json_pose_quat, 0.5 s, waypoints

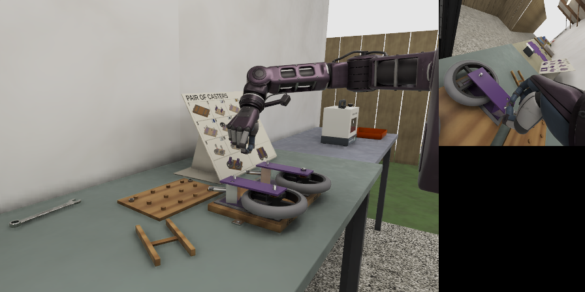R 503 -97 133, 0 0 -100, -27 96 0, 3, tips 14 27 91, 16 48 91, 5 38 54, -8 35 48, -18 34 44. Base. Camera 53 481 307, 67 -71 -21, -73 -69 1
{"arm": {"position": [0.503, -0.097, 0.133], "rotation": [0.001, -0.135, 0.991, 0.000], "gripper": 0.003, "thumb": [0.014, 0.027, 0.091], "index": [0.016, 0.048, 0.091], "middle": [0.005, 0.038, 0.054], "ring": [-0.008, 0.035, 0.048], "little": [-0.018, 0.034, 0.044]}, "base": [0.000, 0.000, 0.000]}

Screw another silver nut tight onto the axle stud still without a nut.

{"arm": {"gripper": 0.000, "thumb": [0.015, 0.031, 0.089], "index": [0.016, 0.044, 0.089]}, "base": [-0.008, 0.027, -0.096]}
